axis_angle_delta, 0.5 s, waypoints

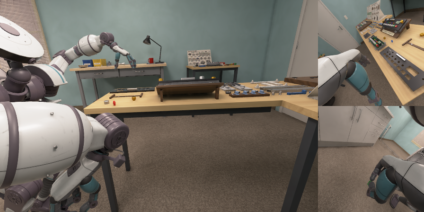R 626 -294 565, -3 -3 -100, -83 -56 4, 0, tips 24 43 134, 27 68 136, 9 55 79. L 521 573 919, 0 0 -100, -100 0 0, 119, tips 22 14 152, 30 -130 154, 6 -130 154. Base. Camera 902 -559 969, -11 94 -31, 99 9 -5

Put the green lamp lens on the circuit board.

right position: 2.5 -0.5 13.0; rotation: -0.07 0.10 0.99 3.3; thumb: 0.1 0.7 -0.3; index: 0.2 -0.7 -0.3; middle: 0.0 0.0 0.0
left position: -0.1 0.0 0.9
